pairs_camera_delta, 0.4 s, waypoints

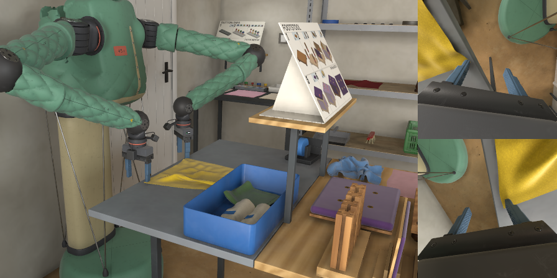R -265 139 1514, -3 96 29, 88 16 -44, 76. L -114 60 1791, -2 96 29, -44 -26 86, 76. Base. Camera 1385, 2 -96 -28

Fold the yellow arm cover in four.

R: position x=+3 y=-9 z=-3 rotation rx=-3.3 ry=+1.8 rz=-5.6 | L: position x=+0 y=-8 z=-9 rotation rx=-4.2 ry=-3.4 rz=-5.4 | base forward=+0 left=+0 turn_left=+0.0
